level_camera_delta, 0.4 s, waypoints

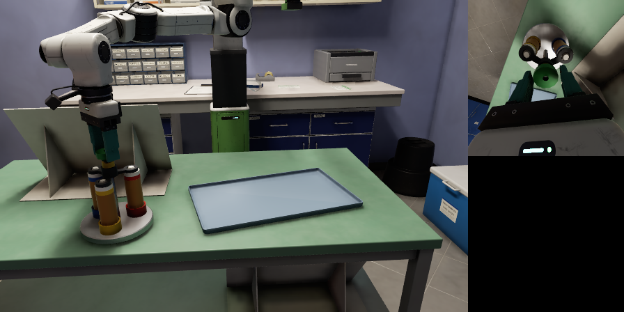R -304 272 743, 0 100 0, -72 0 70, 54. Base. Camera 470, -1 36 93, 100 2 0

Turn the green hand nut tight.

R500500499500397500500 B500500500
